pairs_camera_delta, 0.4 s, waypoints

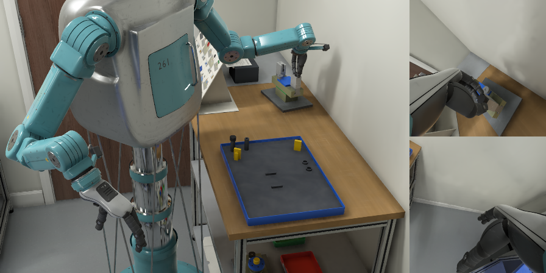R -188 217 1176, 1 85 52, 86 26 -44, 96, tips 15 -12 123, 21 106 124, 4 106 125. L 369 -254 2107, 1 85 52, 8 52 -85, 20, tips 15 -29 124, 23 -64 125, 6 -64 125. Base. Camera 1888, -1 -85 -52

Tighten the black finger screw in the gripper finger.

R: position x=+0 y=+0 z=+0 | L: position x=-1 y=+0 z=+1 rotation rx=+0.1 ry=+34.4 rz=+20.9 grip=-19 thumb thumb_x=+2 thumb_y=-21 thumb_z=-7 index index_x=-1 index_y=+9 index_z=-3 middle middle_x=+0 middle_y=+10 middle_z=-4 | base forward=+0 left=+0 turn_left=+0.0
